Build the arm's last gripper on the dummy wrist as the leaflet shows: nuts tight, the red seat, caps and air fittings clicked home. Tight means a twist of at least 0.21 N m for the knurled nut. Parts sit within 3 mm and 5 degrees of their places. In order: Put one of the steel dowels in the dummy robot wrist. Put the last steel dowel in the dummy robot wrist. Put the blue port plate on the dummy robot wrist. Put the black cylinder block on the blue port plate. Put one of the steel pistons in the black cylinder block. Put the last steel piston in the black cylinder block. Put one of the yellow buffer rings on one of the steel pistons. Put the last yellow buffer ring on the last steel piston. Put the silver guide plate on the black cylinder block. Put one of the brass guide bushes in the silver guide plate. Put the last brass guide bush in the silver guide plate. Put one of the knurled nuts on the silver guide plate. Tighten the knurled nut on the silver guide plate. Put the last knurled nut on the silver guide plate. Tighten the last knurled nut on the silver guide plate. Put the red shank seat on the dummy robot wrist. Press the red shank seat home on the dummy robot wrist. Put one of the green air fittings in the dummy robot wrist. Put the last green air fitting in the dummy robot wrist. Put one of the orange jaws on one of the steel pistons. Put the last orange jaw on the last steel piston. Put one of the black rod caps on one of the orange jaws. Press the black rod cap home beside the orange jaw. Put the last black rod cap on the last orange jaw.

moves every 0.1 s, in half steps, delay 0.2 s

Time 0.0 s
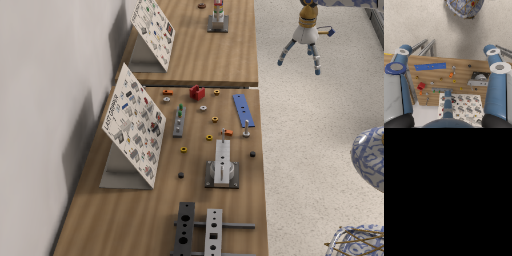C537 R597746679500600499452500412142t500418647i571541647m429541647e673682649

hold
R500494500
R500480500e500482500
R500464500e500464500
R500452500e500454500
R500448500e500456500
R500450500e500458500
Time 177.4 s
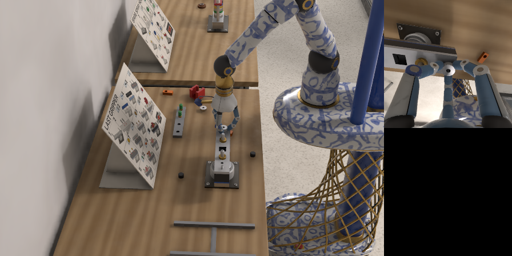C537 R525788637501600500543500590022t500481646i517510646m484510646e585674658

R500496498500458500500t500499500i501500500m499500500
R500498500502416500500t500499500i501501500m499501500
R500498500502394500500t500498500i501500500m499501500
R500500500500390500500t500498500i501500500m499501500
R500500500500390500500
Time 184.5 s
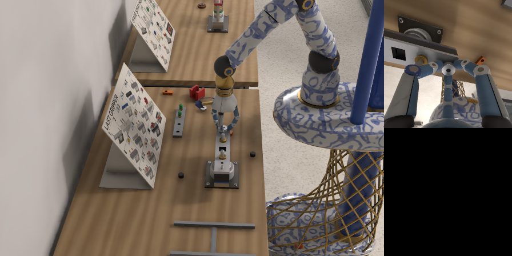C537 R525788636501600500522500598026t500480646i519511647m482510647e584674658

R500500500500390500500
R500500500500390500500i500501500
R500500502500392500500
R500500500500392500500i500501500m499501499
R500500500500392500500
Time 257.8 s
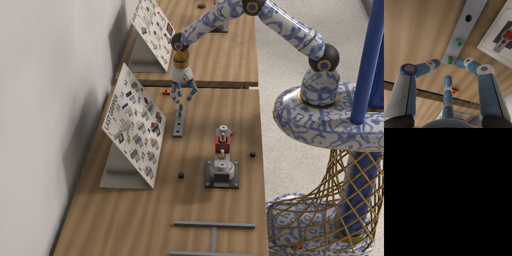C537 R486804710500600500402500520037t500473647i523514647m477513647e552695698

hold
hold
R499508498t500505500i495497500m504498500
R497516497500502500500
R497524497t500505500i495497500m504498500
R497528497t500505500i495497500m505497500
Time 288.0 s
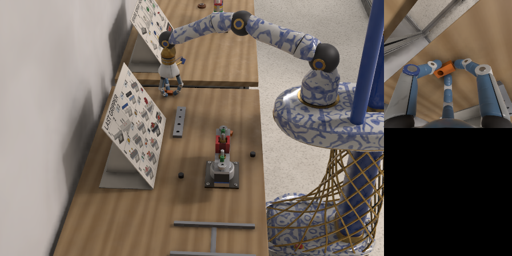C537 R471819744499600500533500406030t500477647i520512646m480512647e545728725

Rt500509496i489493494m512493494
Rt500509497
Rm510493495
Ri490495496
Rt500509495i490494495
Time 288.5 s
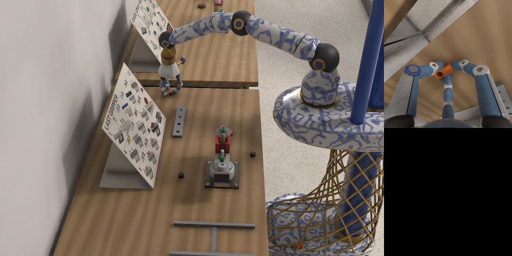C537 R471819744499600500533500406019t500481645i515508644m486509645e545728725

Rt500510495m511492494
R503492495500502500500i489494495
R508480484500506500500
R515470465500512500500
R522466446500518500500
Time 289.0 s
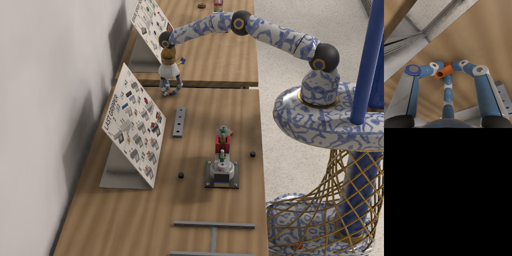C537 R471819744500600500533500406019t500482645i514508644m485509645e545727725

R530466429500524500500
R536464414498528500500
R538462407498530500500
R540464407499530498500
R541464405499532498500
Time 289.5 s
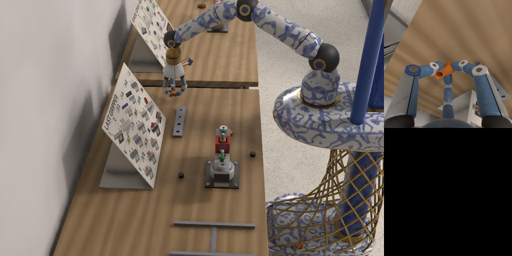C537 R476811731499600500518501402018t500482645i514508645m485509645e550709719

R539464403498532500500
R539464405498530500500
R539464405499530498500
R539464405499530498500m511491494
R539464403498530500500
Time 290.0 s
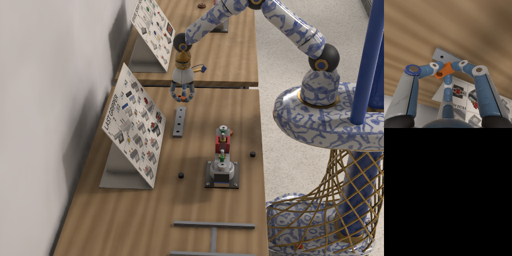C537 R488801703499600500486500401018t500482645i514508645m485509645e556692705

R539464405498532500500
R540464407499532498500
R539464405499530498500i491493494
R539464405500530500500
R539464405500530500500
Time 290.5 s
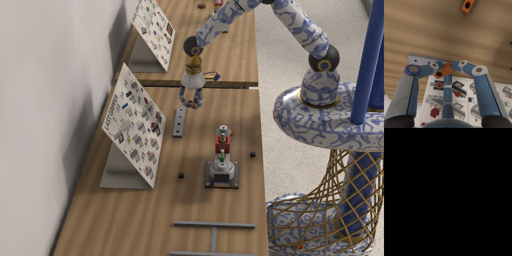C537 R499791678499600500458500409018t500482645i513508645m485508645e564681691

R540464407498530500500
R540466407499530498500
R539466405499530498500
R539464405498530500500
R540464407500530500500
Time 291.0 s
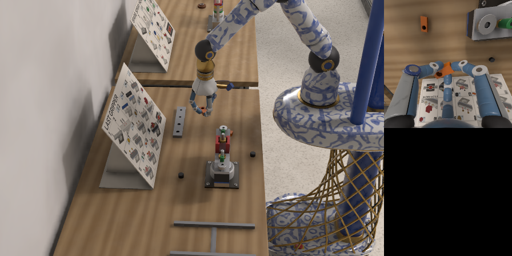C537 R509782653499600500435500424018t500482645i514508644m485508645e573675679

R540466409500530500500
R538472408498530500500
R533482418498526500500
R527498433498522500500i492494495m511491493
R518512455498516500500
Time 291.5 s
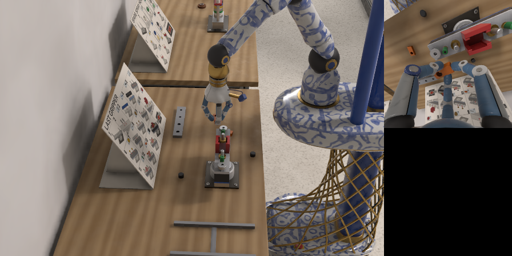C537 R520773628499600501416500446018t500482645i514508644m485508645e579673669

R509522480
R501520496
R500510502500500500500
hold
hold
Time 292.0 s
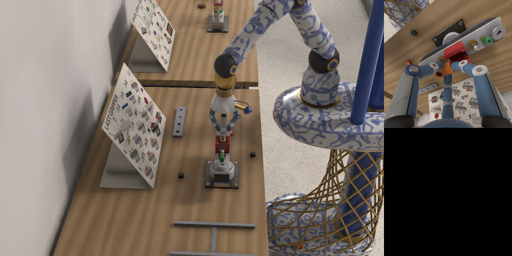C537 R524776617500600500410500456018t500481645i514508644m485508645e579674664

R500500500
hold
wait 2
R500500500502500499500
R499504498509500498500
R499508496509500498500
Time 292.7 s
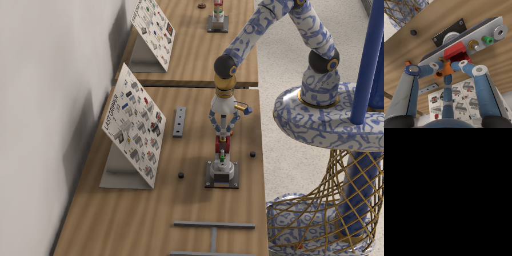C537 R524777618500600500410500456018t500481645i514508644m485508645e579675664

R499510496
R500510500
R502508500t499511495i492495496m511490493
R502510500
R500510500
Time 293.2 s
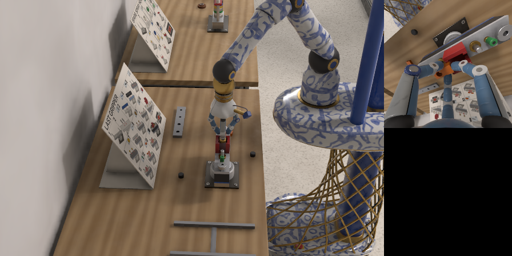C537 R524779617501600505410503456018t500481645i514508644m485508645e577677662

R500510500
R500510500
R500510500
R500510500
R500510500
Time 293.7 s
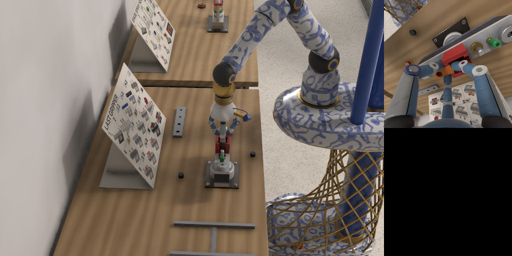C537 R524782617501600505410503456018t500481645i514508644m485508645e576677661

R500510500
R500510500
R500508500
R500508500
R500510500
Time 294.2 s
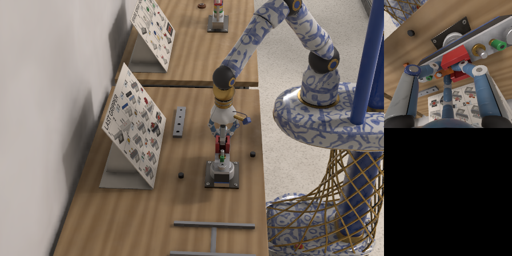C537 R524785617501600505410503456018t500481645i514508644m485508645e574678660

R500508500
hold
hold
Rt499511495i493495497
hold
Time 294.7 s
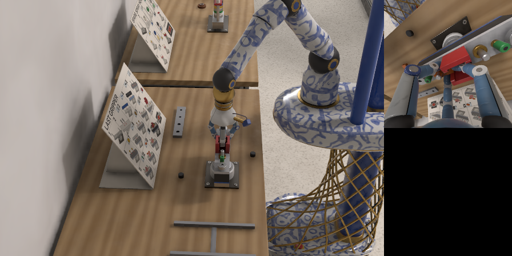C537 R524787617501600505410503456018t500482645i514508644m485508645e574679660

Rt500506498i496497499m506495497
Rt500499500i500500499m501500500
Ri501500500m499500500
Rt500499500i501501500m499500500
Rt500499500i501501500m499500500
hold
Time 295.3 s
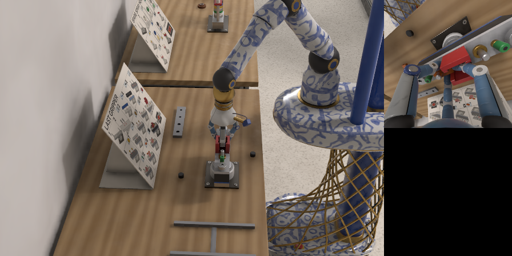C537 R524787617501600505410503456021t500480645i515508645m484509645e574679660

hold
Rm499500499
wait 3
R500480500t500495500i506503500m495503501
R502460500500502500500t500491500i510505501m492505501
R502444507500508500500t500492501i510505502m492505502
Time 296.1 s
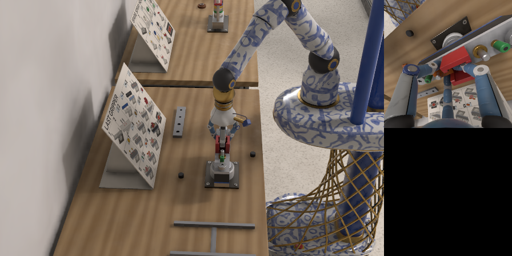C537 R524787617501600505410503456024t500479646i516509645m482510645e574679660

R503438521500514500500t500495501i507504501
R509454554500522502500m497502501
R514480584500530502500t500498500i502501500
R517504597498532500500t500499500
R518518600498532500500
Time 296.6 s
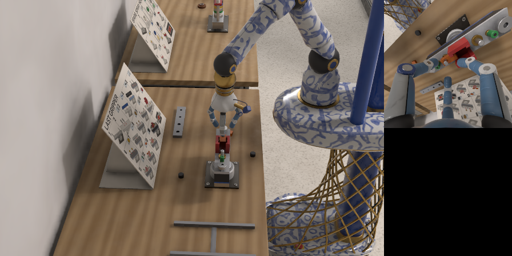C537 R525774622500600504406502465045t500470646i526515646m474515647e581673665

R518526600500532502500
R518530600500532502500
R517534597498532500500
R516540593498532500500
R515552586500532500500
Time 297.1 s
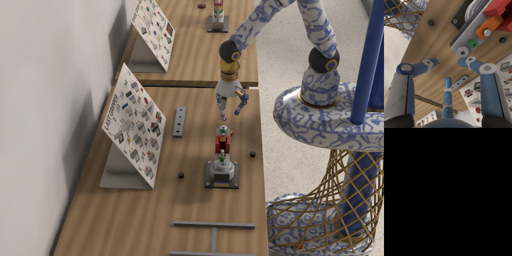C537 R530779649500600502400500494046t500469646i527515646m473515647e589667675

R512564575500532500500
R509576554500530500500
R506582533500526502500
R502576515500516502500
R501564504
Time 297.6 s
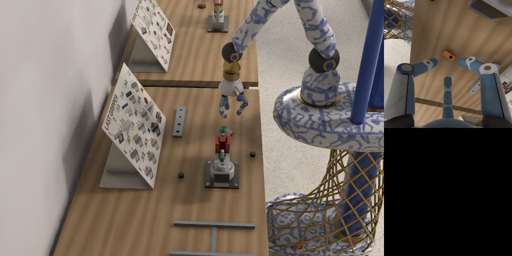C537 R533792668500600501402500521046t500469646i527515646m473515647e584669679

R500548500
R500532498500500500500
R500516498
hold
hold
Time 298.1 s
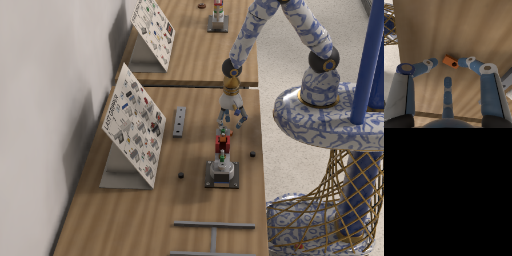C537 R533810671500600500405500531046t500469646i527515646m473515647e572676678

hold
hold
R500508500t500505500i496498500m504498500
R500516502
R500524502m504498500
R500528502i498499500m504498499
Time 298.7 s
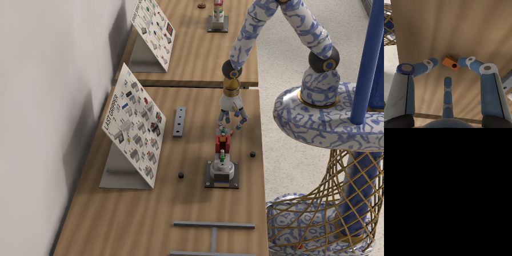C537 R533811671500600500405500531045t500470646i527515646m474515647e571676677

R500526500500502502500t500506498i492496498m509495497
R500520500t500501500i499500500m502499500
R500512500m498501501
R500508502t500497501i503502501
hold
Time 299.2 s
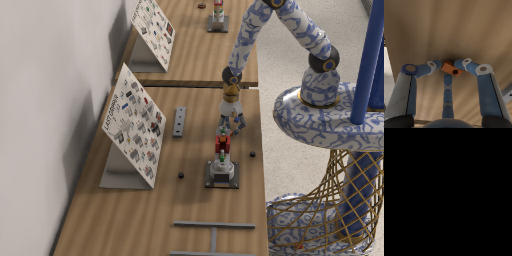C537 R533818671500600500405500532029t500477645i520511645m482510645e566680677

hold
hold
Rt500505500i496498500m505497500
Rt500510500i491495500m510495500
Rt500511500i490494500m509495500
Rt500502499i497498499m504498498
